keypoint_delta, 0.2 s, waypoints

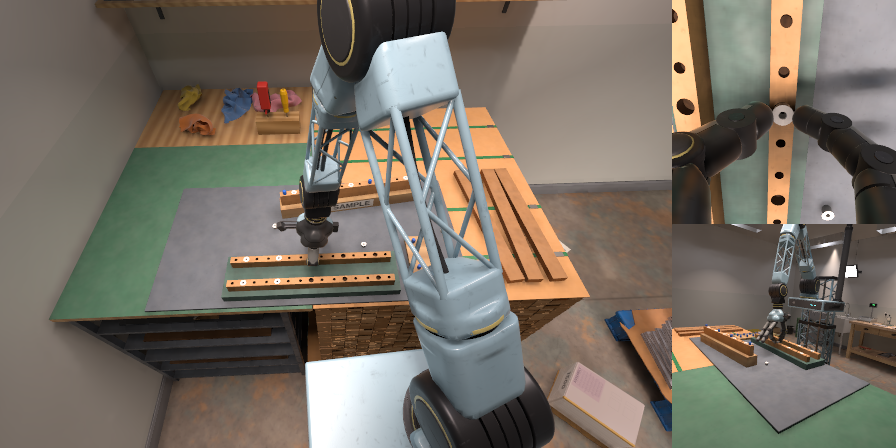R -73 850 533, -11 99 -1, -4 0 100, 14, tips 0 -21 176, 30 119 162, 0 17 178, -30 116 164. Camera 939, 0 80 60, 100 0 0

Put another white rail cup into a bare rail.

R500502500500500504500500495i500500500m500500500r500501499
